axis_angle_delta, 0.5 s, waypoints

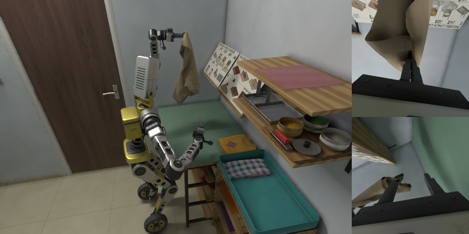R 393 -138 983, 47 87 -14, -22 -4 -97, 70. L 394 181 1562, 98 -15 -9, 16 97 17, 4. Base. Camera -101 -1217 1826, 24 81 -53, 95 -31 -5

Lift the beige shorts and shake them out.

right position: 0.0 0.0 0.0
left position: 0.0 0.0 0.1; rotation: 0.19 -0.98 -0.09 0.2; gripper: 0.0
base: 0.0 0.0 0.0
